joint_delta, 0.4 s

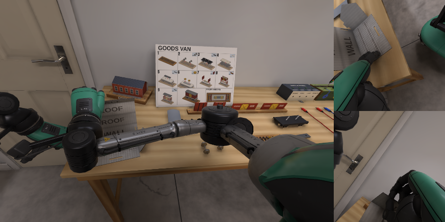R joints 72 26 -80 117 -20 -99 84, 553 -23 161, 75 -12 -65, 63 -14 76, 0, tips 18 42 105, 19 55 107, 6 45 63, -10 43 56, -22 42 51. L joints 85 37 -82 87 94 -78 -53, 510 108 14, 7 31 -95, 17 93 31, 96, tips 17 30 115, 26 -145 94, 4 -162 90, -8 -30 78, -19 -32 73. Torso joints 232. Base. Camera 136 -45 434, 65 -42 -63, -50 -87 7

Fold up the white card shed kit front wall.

R496491485520469471497501t502512492i503488493m500499500r500500500l500500500 L506484479491471488520500t500500500i499508509m497510513r499500501l502500500 B500500500
